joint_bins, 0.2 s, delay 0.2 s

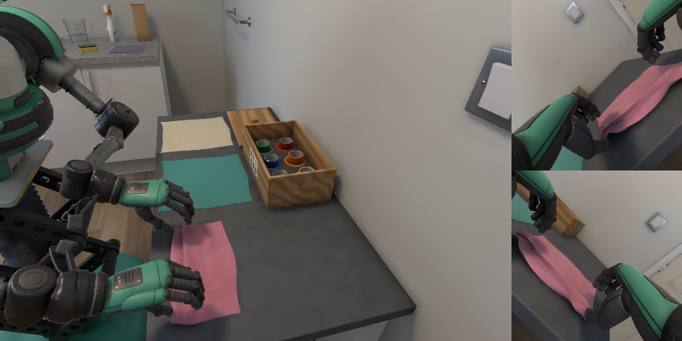R joints 102 119 -126 127 -15 -5 79, 404 -414 824, 46 0 -89, 87 19 45, 42, tips 15 18 124, 21 75 125, 4 75 126, -13 75 122, -28 78 109. L joints 54 -10 -90 93 -19 -96 77, 404 -218 825, 46 1 -89, -87 19 -45, 41, tips 15 -19 124, 21 -75 126, 4 -75 125, -13 -76 122, -28 -77 109. Torso joints 210. Base. Camera 452 -741 1312, 21 80 -56, 97 -24 2

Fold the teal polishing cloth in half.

72 127 185 133 155 128 128 112 128 128 128 128 128 128 128 128 128 128 128 128 128 128 128 136 126 136 133 146 122 124 112 128 128 128 128 128 128 128 128 128 128 128 128 128 128 128 128 128 128 128
